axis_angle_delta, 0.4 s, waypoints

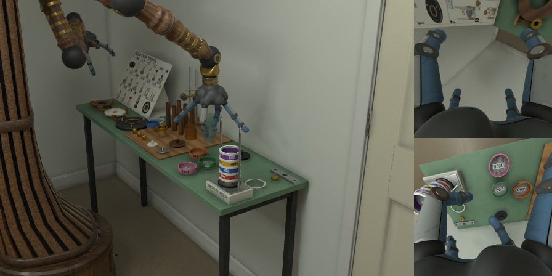R 596 -550 203, 3 0 -100, 71 70 2, 58, tips 0 -45 177, 146 0 158, 0 33 164, -141 0 162. L 395 581 246, 39 42 -82, -23 -82 -53, 195, tips 0 110 179, 110 0 179, 0 -110 179, -110 0 179. Base. Camera -201 -2330 951, 37 85 -37, 92 -40 0

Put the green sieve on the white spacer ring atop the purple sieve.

right position: 0.1 2.8 -6.5; rotation: 0.00 0.12 0.99 6.8; gripper: 2.9; thumb: 0.0 1.8 -1.4; index: 0.0 0.0 0.0; middle: 0.0 -1.1 -0.1; ring: -0.5 0.0 -0.5
left position: 0.0 0.0 0.0; rotation: -0.67 0.12 0.74 0.7
base: 0.0 0.0 0.0
